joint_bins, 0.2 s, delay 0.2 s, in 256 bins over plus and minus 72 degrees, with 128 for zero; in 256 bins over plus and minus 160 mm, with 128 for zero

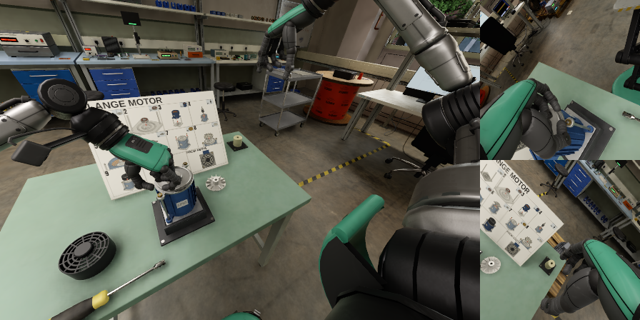R joints 143 74 -99 91 98 -88 9, 490 -397 412, -1 0 -100, 99 17 -1, 61, tips 18 5 125, 17 96 126, 4 67 118, -12 51 107, -21 40 89. L joints 87 22 -70 89 108 -84 -54, 434 -46 186, 1 1 -100, 49 87 1, 7, tips 17 -31 107, 18 -63 108, 7 -43 74, -10 -40 66, -22 -39 60. Torso joints 230. Base. Head -33 32. Camera 137 -49 491, 62 -47 -63, -55 -83 8

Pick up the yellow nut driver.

128 128 128 128 128 128 128 255 128 128 128 129 129 128 128 130 128 128 132 127 128 130 127 128 128 128 128 128 128 128 18 128 128 128 128 128 128 128 128 128 128 128 128 128 128 128 128 128 128 128 128 128
